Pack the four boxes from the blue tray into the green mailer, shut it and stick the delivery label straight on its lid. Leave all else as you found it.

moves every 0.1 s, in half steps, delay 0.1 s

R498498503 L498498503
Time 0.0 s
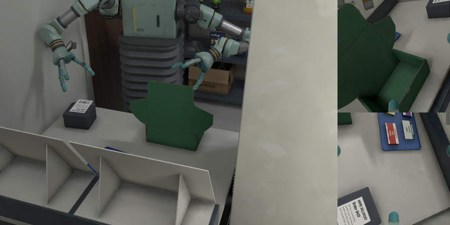C533 R398693619547569444418511444142t500418647i571541647m429541647e427615671 L515698639419535453448496585142t500582647i571459647m429459647e610691717

B501501505
B505502518
B510504536
B514506552
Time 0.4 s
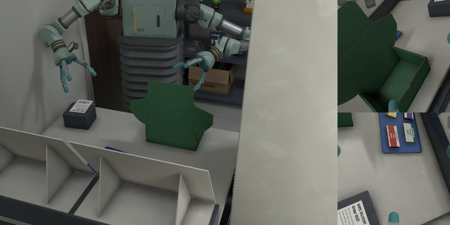C533 R403693616548569446419511442142t500418647i571541647m429541647e429615670 L518698640421535450446496584142t500582647i571459647m429459647e611691719

B516508563
B517509568
B517509567
B516508560
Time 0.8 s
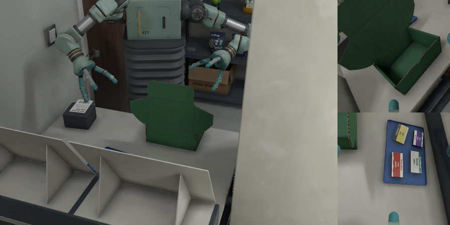C533 R431694597557569456431511428142t500418647i571541647m429541647e446615657 L541698641431535437432496573142t500582647i571459647m429459647e617692735

B512506547
B507503530
hold
L492494505
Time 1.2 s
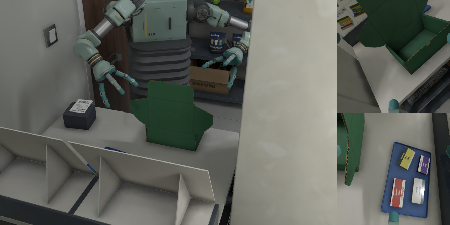C533 R452693589562569463440511421142t500418647i571541647m429541647e461615648 L556698646439535429424496564142t500582647i571459647m429459647e621691750

hold
hold
hold
hold
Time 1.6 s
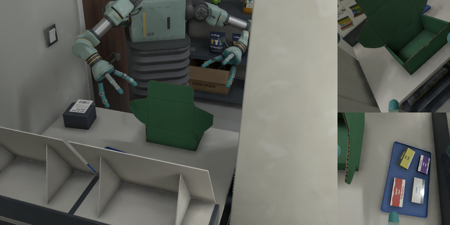C533 R451693589562569462440511421142t500418647i571541647m429541647e461615648 L554698646439535429424496564142t500582647i571459647m429459647e620691750

hold
hold
hold
hold
